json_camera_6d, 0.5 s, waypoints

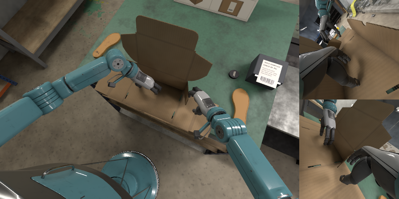R 183 15 675, -10 11 99, -21 -97 9, 50, tips 15 14 124, 21 79 125, 4 79 125. L -8 -49 751, 13 25 96, -92 -33 21, 69, tips 14 -5 125, 21 -88 125, 4 -89 125. Base. Camera 707, -8 -33 -94
{"right": {"position": [0.183, 0.015, 0.675], "rotation": [-0.973, 0.196, -0.122, -0.207, -0.974, 0.088], "gripper": 0.050, "thumb": [0.015, 0.014, 0.124], "index": [0.021, 0.079, 0.125], "middle": [0.004, 0.079, 0.125]}, "left": {"position": [-0.008, -0.049, 0.751], "rotation": [-0.365, 0.912, -0.189, -0.922, -0.326, 0.209], "gripper": 0.069, "thumb": [0.014, -0.005, 0.125], "index": [0.021, -0.088, 0.125], "middle": [0.004, -0.089, 0.125]}, "base": [0.000, 0.000, 0.000]}

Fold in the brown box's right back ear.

{"right": {"position": [0.140, -0.009, 0.685], "rotation": [-0.849, 0.529, -0.018, -0.529, -0.846, 0.071], "gripper": 0.050, "thumb": [0.015, 0.014, 0.124], "index": [0.021, 0.079, 0.125], "middle": [0.004, 0.079, 0.125]}, "left": {"position": [-0.009, -0.046, 0.760], "rotation": [-0.365, 0.910, -0.195, -0.921, -0.323, 0.218], "gripper": 0.069, "thumb": [0.015, -0.005, 0.125], "index": [0.021, -0.088, 0.126], "middle": [0.004, -0.089, 0.125]}, "base": [0.000, 0.000, 0.000]}
